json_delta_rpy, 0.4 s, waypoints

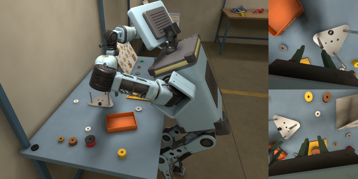R 532 -59 199, -1 -1 -100, 17 -99 1, 30. L 446 137 109, 0 0 -100, 93 -36 0, 58. Base. Camera -29 984 774, 30 -77 -56, -94 -35 -1

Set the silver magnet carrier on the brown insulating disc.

{"right": {"position": {"x": 17.2, "y": 109.3, "z": -55.1}, "rotation": {"roll": 0.2, "pitch": -0.3, "yaw": 0.0}}, "left": {"position": {"x": 63.9, "y": 136.9, "z": -4.7}, "rotation": {"roll": 0.3, "pitch": 0.0, "yaw": 0.1}}}
